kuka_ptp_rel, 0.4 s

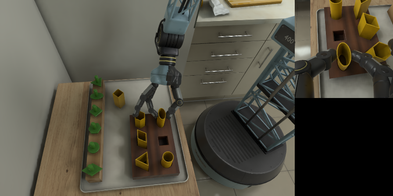R joints 22 51 -6 120 -94 -51 101, 634 -68 98, 36 63 -68, 88 -48 2, 22, tips 0 -24 175, 30 95 176, 0 21 177, -30 95 176. Torso joints 572. Camera 844 246 709, -25 -53 -81, -92 40 2

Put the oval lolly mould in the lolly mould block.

PTP_REL {A1 0.04, A2 0.59, A3 0.08, A4 -0.17, A5 0.39, A6 0.06, A7 -0.54}
GRIP(7.4)
